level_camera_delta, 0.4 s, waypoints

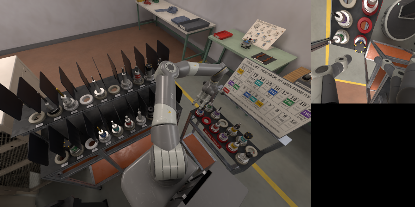R 401 776 651, -1 100 -1, -74 -1 -67, 62, tips 0 -44 176, 30 125 157, 0 41 179, -30 122 159. Base. Head -40 52. Camera 1842, 0 79 62, 100 0 0

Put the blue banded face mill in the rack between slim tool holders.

R514526506501505499501t500500500i500500500m500500500r500503497 B500500500
